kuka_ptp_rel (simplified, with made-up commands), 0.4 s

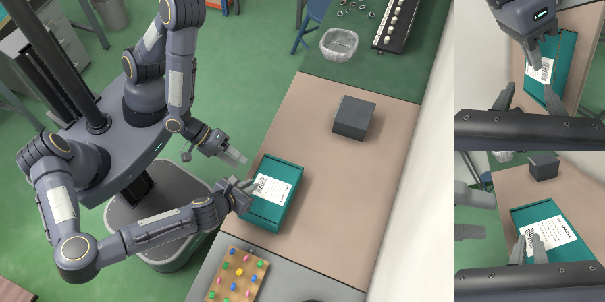R joints 19 78 53 88 -40 27 126, 519 120 117, 6 82 -57, 100 -7 0, 11. L joints -17 39 5 138 46 -61 62, 459 142 166, 81 16 -57, -56 -11 -82, 50. Torso joints 578. Base. Camera 851 -248 1179, -38 34 -86, 79 61 -10

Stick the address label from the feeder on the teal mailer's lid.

R: PTP_REL {A1 7.77, A2 -6.10, A3 5.01, A4 4.80, A5 2.19, A6 5.57, A7 -1.44}
R: GRIP(50.3)
L: PTP_REL {A1 0.05, A2 -0.09, A3 -0.02, A4 -0.02, A5 -0.02, A6 0.12, A7 -0.07}
